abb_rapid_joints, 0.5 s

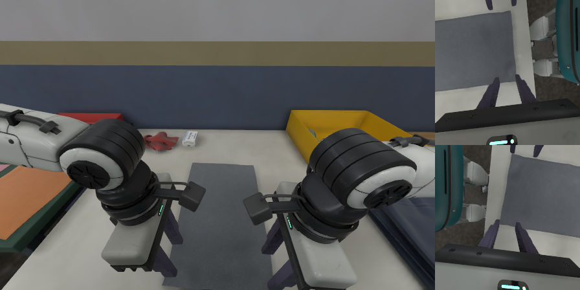R joints 86 41 -74 138 97 -95 10, 276 -104 83, 1 12 -99, 100 -3 0, 45. L joints 120 36 -109 133 109 -68 -2, 296 89 82, 0 -12 -99, -100 3 0, 45. Torso joints 283. Base. Head 0 35. Camera 157 0 449, 81 0 -58, 0 -100 0
T_ROB_R: MoveAbsJ [86.4,40.5,-73.8,138.4,97.3,-94.6,9.9], vmax, fine, tool0;
T_ROB_R: g_MoveTo 45.0;
T_ROB_L: MoveAbsJ [120.5,36.2,-108.6,132.9,108.7,-67.6,-1.6], vmax, fine, tool0;
T_ROB_L: g_MoveTo 45.2;
Set_torso [283.4];
Set_base [0.0,0.0,0.0];
Set_head [-0.1,35.4];

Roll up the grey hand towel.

T_ROB_R: MoveAbsJ [87.4,37.8,-73.7,120.5,96.1,-97.5,-5.1], vmax, fine, tool0;
T_ROB_L: MoveAbsJ [117.6,31.6,-107.8,115.5,111.8,-72.2,-13.9], vmax, fine, tool0;
Set_torso [284.9];
